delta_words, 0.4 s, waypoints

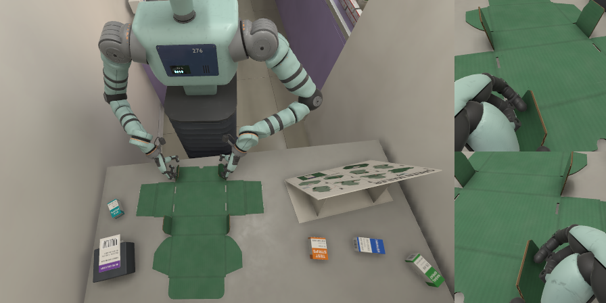R -251 854 335, 68 71 17, -12 33 -93, 29, tips 13 10 91, 13 67 90, 5 37 63. L -65 855 336, -68 72 15, -8 -29 95, 30, tips 13 -10 91, 13 -68 91, 5 -37 63. Base. Camera 1713, -3 90 43, 100 4 0

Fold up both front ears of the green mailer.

R right 27 down 31 away 2 tipnear 8 ccw 9 tipright 5 open 1t500500500i500501501m499500500 L left 28 down 31 away 1 tipnear 5 cw 6 tipleft 4 close 1t500500500i500500501m499500500 B500500500
